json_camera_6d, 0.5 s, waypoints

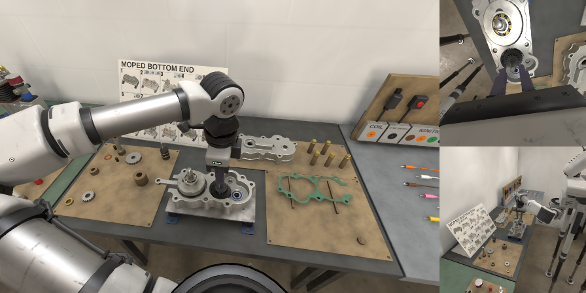R 3 68 509, 0 70 71, 13 -70 70, 26. Base. Camera 1389, 0 -70 -71
{"arm": {"position": [0.003, 0.068, 0.509], "rotation": [-0.991, -0.091, 0.095, 0.132, -0.704, 0.698], "gripper": 0.026}, "base": [0.000, 0.000, 0.000]}

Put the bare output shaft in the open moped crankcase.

{"arm": {"position": [-0.063, 0.015, 0.510], "rotation": [-0.991, -0.091, 0.095, 0.131, -0.702, 0.700], "gripper": 0.032}, "base": [0.000, 0.000, 0.000]}
